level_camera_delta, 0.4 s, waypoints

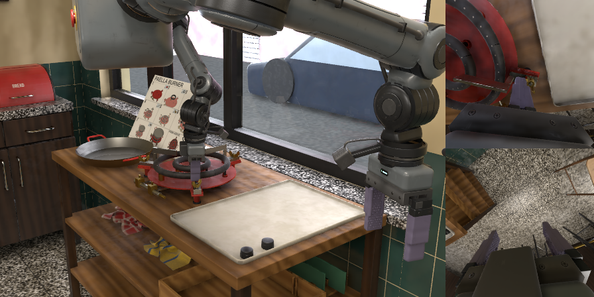R 259 367 717, 0 100 0, 30 0 -95, 94. L -88 551 1478, -2 99 14, 14 14 -98, 0. Base. Camera 1484, 0 30 95, 100 1 0

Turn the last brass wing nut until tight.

R501499500 L531500479500500499500 B500500500
